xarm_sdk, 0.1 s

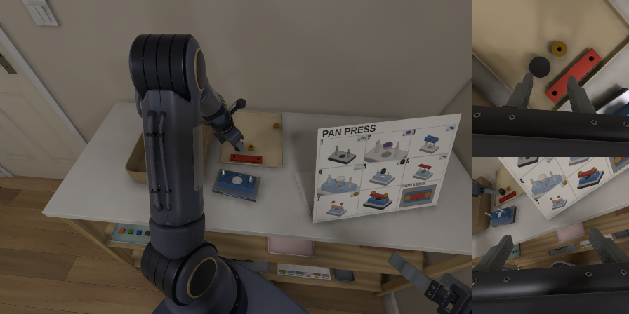R 306 -149 255, 52 56 -64, 42 -82 -38, 110. L 482 397 65, 38 -12 -92, -28 -96 1, 49. Base. Head 38 51. Camera 32 48 686, 50 39 -78, 62 -79 0
right.set_servo_cartesian([306.1, -149.0, 255.4, -149.1, -41.7, 5.2])
right.set_gripper_position(850)
left.set_servo_cartesian([482.3, 396.5, 64.9, 179.6, -23.2, -16.1])
left.set_gripper_position(376)
base.move(0.0, 0.0, 0.0)
head.move(38.1, 50.8)

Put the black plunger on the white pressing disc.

right.set_servo_cartesian([306.4, -148.8, 255.3, -149.1, -41.7, 5.3])
left.set_servo_cartesian([499.2, 410.7, 56.8, 179.8, -23.3, -15.4])
head.move(37.9, 50.8)
